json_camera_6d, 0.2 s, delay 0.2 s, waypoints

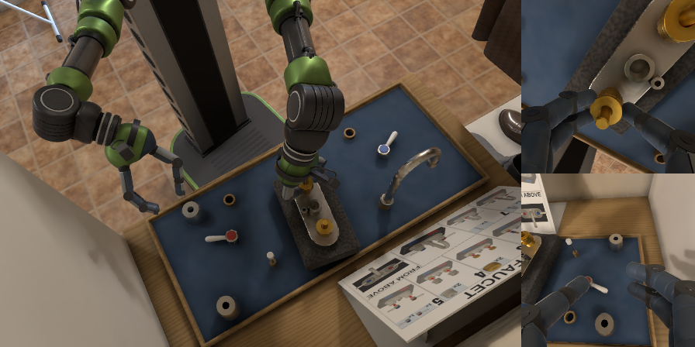R -178 44 786, 50 83 27, -82 55 -15, 38, tips 0 -28 145, 12 27 146, -12 27 147. L 92 19 878, 21 31 93, -61 79 -13, 24, tips 0 21 145, 12 -20 146, -12 -20 146. Base. Camera 914, -12 -42 -90
{"right": {"position": [-0.178, 0.044, 0.786], "rotation": [0.269, 0.143, -0.952, -0.824, 0.546, -0.151], "gripper": 0.038, "thumb": [0.000, -0.028, 0.145], "index": [0.012, 0.027, 0.146], "middle": [-0.012, 0.027, 0.147]}, "left": {"position": [0.092, 0.019, 0.878], "rotation": [0.767, 0.534, -0.355, -0.606, 0.785, -0.127], "gripper": 0.024, "thumb": [0.000, 0.021, 0.145], "index": [0.012, -0.020, 0.146], "middle": [-0.012, -0.020, 0.146]}, "base": [0.000, 0.000, 0.000]}

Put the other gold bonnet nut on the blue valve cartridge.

{"right": {"position": [-0.177, 0.043, 0.785], "rotation": [0.274, 0.142, -0.951, -0.822, 0.548, -0.155], "gripper": 0.038, "thumb": [0.000, -0.028, 0.145], "index": [0.012, 0.027, 0.146], "middle": [-0.012, 0.027, 0.147]}, "left": {"position": [0.092, 0.019, 0.880], "rotation": [0.317, 0.840, -0.441, -0.913, 0.395, 0.097], "gripper": 0.010, "thumb": [0.000, 0.012, 0.142], "index": [0.012, -0.014, 0.144], "middle": [-0.012, -0.013, 0.144]}, "base": [0.000, 0.000, 0.000]}
